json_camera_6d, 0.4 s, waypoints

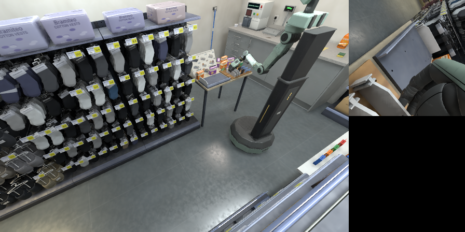R 792 -632 1998, -11 42 90, -89 37 -28, 12, tips 19 41 149, 31 72 150, 8 72 150, -14 48 80. Base. Camera 1900, -6 -70 -71
{"arm": {"position": [0.792, -0.632, 1.998], "rotation": [0.451, 0.829, -0.332, -0.886, 0.369, -0.283], "gripper": 0.012, "thumb": [0.019, 0.041, 0.149], "index": [0.031, 0.072, 0.150], "middle": [0.008, 0.072, 0.150], "ring": [-0.014, 0.048, 0.080]}, "base": [0.000, 0.000, 0.000]}

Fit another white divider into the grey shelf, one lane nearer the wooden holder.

{"arm": {"position": [0.793, -0.628, 2.002], "rotation": [0.451, 0.829, -0.330, -0.886, 0.369, -0.282], "gripper": 0.000, "thumb": [0.019, 0.049, 0.149], "index": [0.031, 0.062, 0.150], "middle": [0.008, 0.064, 0.150], "ring": [-0.014, 0.048, 0.080]}, "base": [0.000, 0.000, 0.000]}
